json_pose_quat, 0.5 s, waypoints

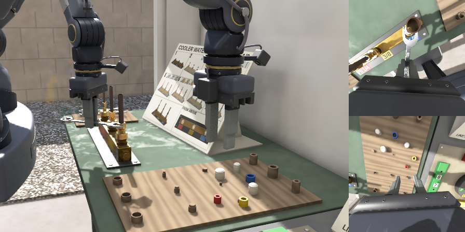R 500 -268 919, 0 0 -100, 26 -97 0, 36. L 314 82 873, 0 0 -100, -59 -81 0, 10. Base. Camera 195 -843 1131, 34 91 -26, 94 -35 1
{"right": {"position": [0.500, -0.268, 0.919], "rotation": [0.000, -0.992, -0.130, -0.001], "gripper": 0.036}, "left": {"position": [0.314, 0.082, 0.873], "rotation": [0.002, 0.951, -0.310, 0.001], "gripper": 0.010}, "base": [0.000, 0.000, 0.000]}

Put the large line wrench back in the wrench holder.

{"left": {"position": [0.291, 0.091, 0.874], "rotation": [0.002, 0.951, -0.309, 0.001], "gripper": 0.000}}
